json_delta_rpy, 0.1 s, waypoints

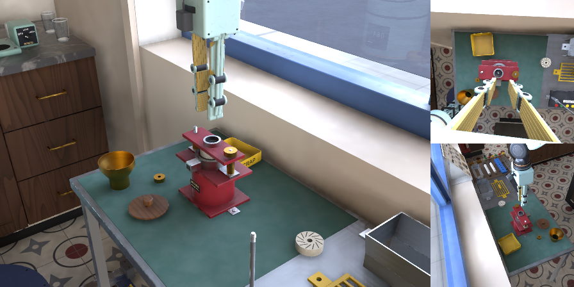R 570 -602 261, -1 1 -100, -8 -100 -1, 39. Base. Camera 67 -1357 677, 49 72 -49, 82 -57 -2

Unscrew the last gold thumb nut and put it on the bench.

{"arm": {"position": {"x": 11.0, "y": -20.5, "z": -14.3}, "rotation": {"roll": -0.6, "pitch": -0.6, "yaw": -10.9}}, "base": {"forward": -0.3, "left": -0.1, "turn_left": 0.0}}
